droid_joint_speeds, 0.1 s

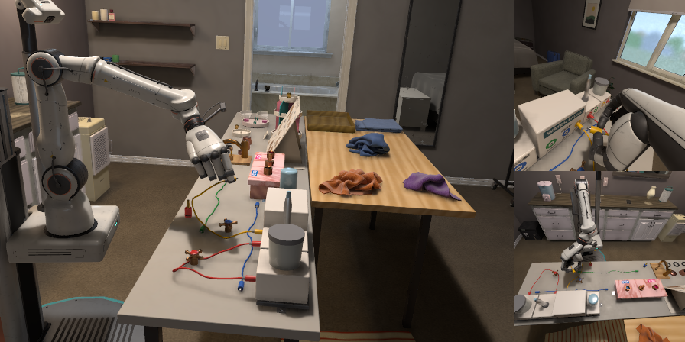R joints 1 -9 118 -69 59 95, 589 -146 179, 38 -6 -92, 20 -97 14, 0, tips 26 51 154, 27 80 156, 9 64 89, -14 61 80, -31 59 73. Torso joints 350. Base. Camera 547 -1403 672, 9 94 -34, 100 -8 4

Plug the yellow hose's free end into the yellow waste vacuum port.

[0.42, 0.18, -0.06, -0.10, -0.14, 0.22, 1.00, 0.000, 0.000, 0.000, 0.000, 0.000, 0.000, 0.000, 0.000, 0.000, 0.000, 0.000, 0.000, 0.000, 0.000, 0.000, 0.000, 0.000, 0.000, 0.00]
